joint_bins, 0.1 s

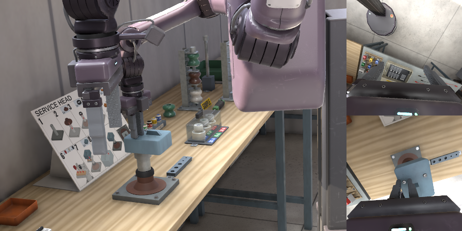R joints 88 69 -104 102 -74 -4 -25, 433 -357 1029, 0 0 -100, -52 -85 1, 18. L joints 17 134 -10 118 -77 42 111, 330 439 1308, 0 0 -100, 0 100 0, 110. Torso joints 901. Base. Camera 132 1265 1590, 11 -95 -30, -99 -9 -8

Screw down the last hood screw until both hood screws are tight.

129 129 127 128 129 129 82 42 128 128 128 128 128 128 128 255 128 128 128 128
